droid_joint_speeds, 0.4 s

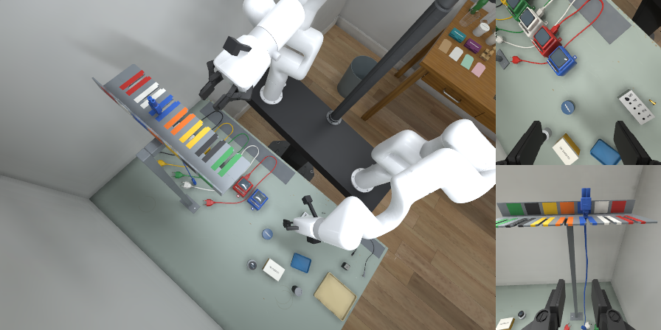R joints 19 -28 -5 119 -39 18 39, 558 -217 635, 96 6 -26, 6 -100 -2, 36. L joints -4 0 14 127 25 49 -132, 514 191 205, 5 -34 -94, -80 55 -24, 89. Camera 760 20 1115, -28 -13 -95, -71 70 11

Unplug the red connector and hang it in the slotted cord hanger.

[0.02, -0.06, 0.18, 0.31, 0.11, 0.33, 0.12, 0.59, 0.00, 0.00, 0.00, 0.00, 0.00, 0.00, 0.00, 0.00]
